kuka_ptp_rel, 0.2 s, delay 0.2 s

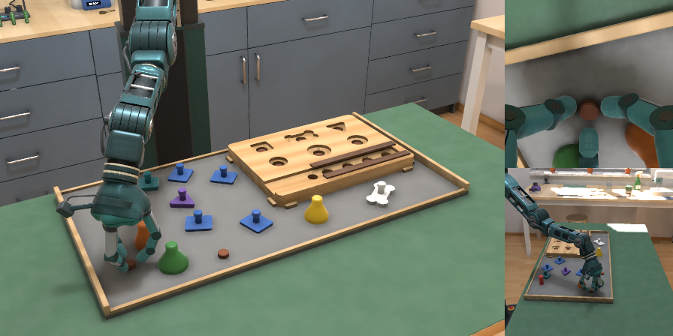R joints 21 46 39 -13 -47 -160, 632 -229 34, 0 0 -100, -82 57 0, 28, tips 0 -22 152, 19 11 152, -19 11 152. Torso joints 716. Base. Camera 1495 -284 699, -82 28 -50, 33 94 -2

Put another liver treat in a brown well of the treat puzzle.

PTP_REL {A1 -0.02, A2 0.07, A3 -0.23, A4 -0.07, A5 0.14, A6 0.08}
GRIP(27.7)
